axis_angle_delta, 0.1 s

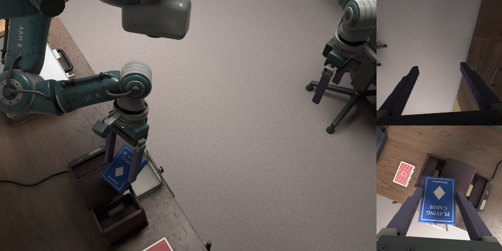R 298 -235 1046, 16 -37 -92, -96 -28 -5, 65. L 393 298 1065, 3 -2 -100, 21 -98 3, 80. Camera 692 -319 1797, -45 30 -84, 55 84 1

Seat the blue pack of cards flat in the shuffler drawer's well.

right position: -0.5 4.6 -0.2; rotation: 0.24 0.22 -0.95 6.3; gripper: 6.1
left position: 0.0 0.0 0.0
